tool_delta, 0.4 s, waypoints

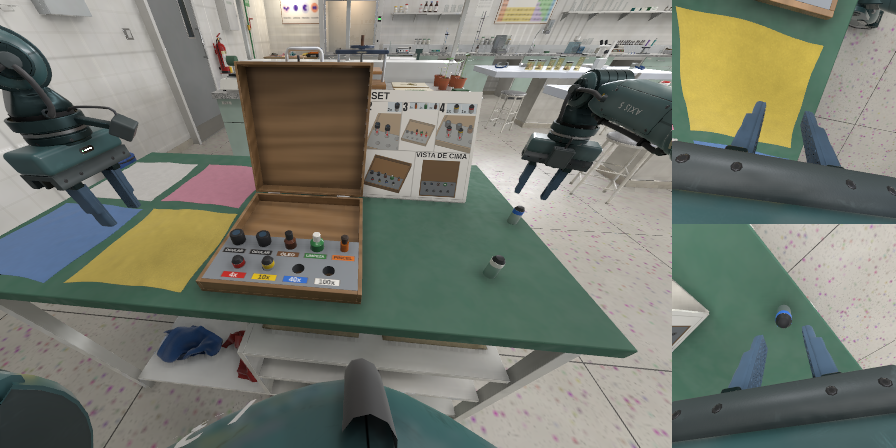R 467 283 459, 0 100 0, 84 0 -55, 41. L -371 228 308, 0 100 1, -10 0 -99, 41. Base. Head 6 40. Camera 1182, 0 64 77, 100 0 0

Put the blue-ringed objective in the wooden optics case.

R503500559499501501500 L500500500500500500500 B500500500
